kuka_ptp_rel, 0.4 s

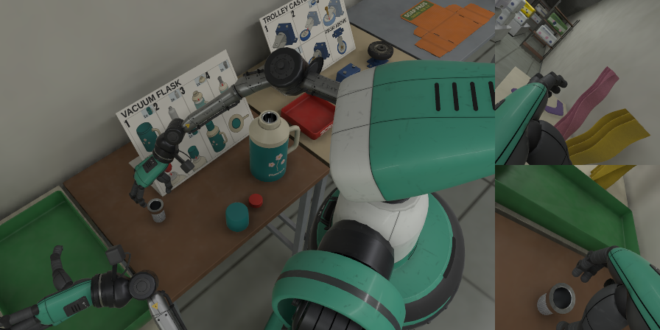R joints 95 15 -129 62 -39 26 139, 587 -22 114, -1 0 -100, 53 85 -1, 62, tips 15 8 124, 24 85 125, 7 86 125, -10 40 66, -22 39 60. L joints 6 37 -5 124 -38 -65 143, 540 381 403, 100 1 -3, 0 -99 -14, 96, tips 15 37 106, 21 -129 107, 4 -130 108, -12 -131 105, -31 -125 83. Torso joints 355. Base. Camera 22 471 1130, 29 -55 -78, -89 -46 -2

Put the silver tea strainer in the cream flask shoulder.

R: PTP_REL {A1 -1.35, A2 -2.18, A3 -1.21, A4 -2.57, A5 0.19, A6 -1.33, A7 2.27}
R: GRIP(62.4)
L: PTP_REL {A1 0.01, A2 0.01, A3 0.02, A4 -0.06, A5 0.02, A6 0.04, A7 0.02}
